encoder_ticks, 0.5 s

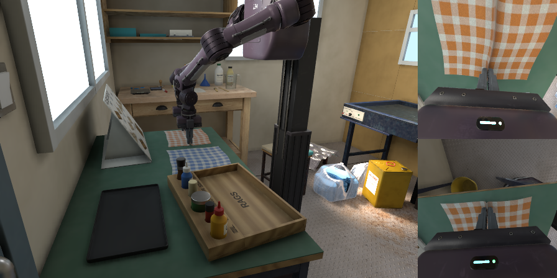R joints 28 49 -58 90 -67 -36 24, 388 -260 17, 0 0 -100, -100 4 0, 2. L joints 68 -6 -117 64 -58 -10 70, 398 -64 17, 0 0 -100, -100 5 0, 2. Torso joints 931. Base. Camera 636 1093 460, -26 -90 -35, -96 28 0
2362,2608,1389,3073,1290,1641,2323,2,2818,1979,715,2776,1383,1936,2843,2,931,0,0,2048

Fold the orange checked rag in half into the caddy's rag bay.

2508,2696,1332,3244,1140,1723,2522,1,2928,2044,807,2959,1262,1942,2937,0,931,0,0,2048
